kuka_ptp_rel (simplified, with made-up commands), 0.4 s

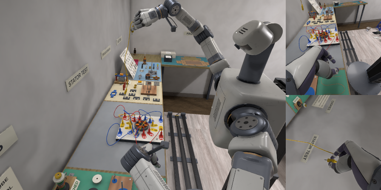R joints 144 54 -102 98 102 -54 -47, 577 -219 636, 85 -20 -49, 23 97 0, 1, tips 15 35 124, 16 57 126, 7 45 63, -10 43 56, -22 42 51. L joints 54 72 -69 121 115 -59 -21, 344 179 156, -45 -21 -87, -42 91 0, 8, tips 15 -31 125, 15 -63 125, 6 -43 74, -10 -40 66, -21 -39 59. Torso joints 718. Base. Camera 300 658 744, 21 -85 -48, -97 -25 3

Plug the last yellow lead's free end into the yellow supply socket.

R: PTP_REL {A1 1.26, A2 -3.58, A3 0.25, A4 -3.60, A5 1.74, A6 -0.59, A7 -0.78}
R: GRIP(0.3)
R: SET_thumb({thumb_x -0.1, thumb_y -1.4, thumb_z 1.0})
R: SET_index({index_x -0.1, index_y 1.4, index_z 1.0})
L: PTP_REL {A1 0.03, A2 -0.10, A3 -0.02, A4 -0.01, A5 -0.09, A6 -0.01, A7 0.12}
L: GRIP(7.5)
